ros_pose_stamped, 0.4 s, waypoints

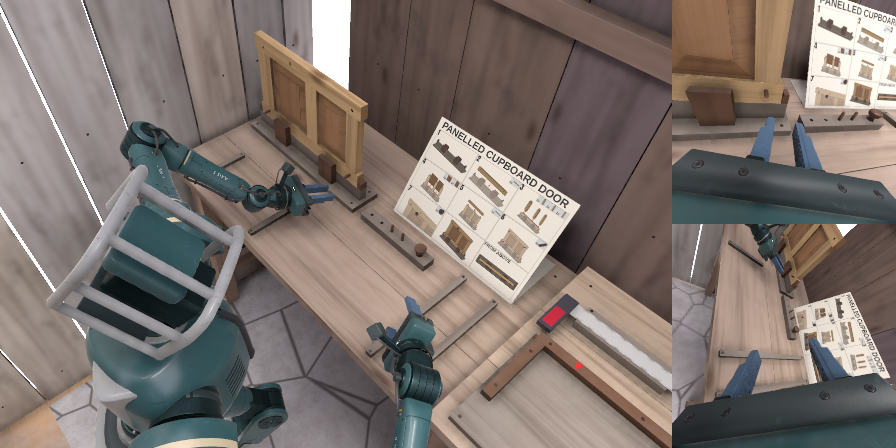R 462 10 224, 16 87 -46, 53 32 79, 67. L 412 510 90, 93 22 -31, 22 -98 -3, 26. Base. Camera 206 -525 1170, 15 64 -75, 98 -21 1
right_pose: {position: {x: 0.4618, y: 0.0104, z: 0.2244}, orientation: {x: -0.279, y: -0.808, z: -0.513, w: 0.076}}
right_gripper: {position: 0.0669}
left_pose: {position: {x: 0.4120, y: 0.5098, z: 0.0902}, orientation: {x: -0.805, y: -0.079, z: -0.583, w: 0.078}}
left_gripper: {position: 0.0256}
base: {forward: 0.0000, left: 0.0000, turn_left: 0.000}

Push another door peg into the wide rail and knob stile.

right_pose: {position: {x: 0.4618, y: 0.0104, z: 0.2242}, orientation: {x: -0.276, y: -0.808, z: -0.515, w: 0.078}}
left_pose: {position: {x: 0.4087, y: 0.4874, z: 0.0882}, orientation: {x: -0.843, y: 0.114, z: -0.526, w: 0.010}}
base: {forward: -0.0002, left: -0.0005, turn_left: -0.001}
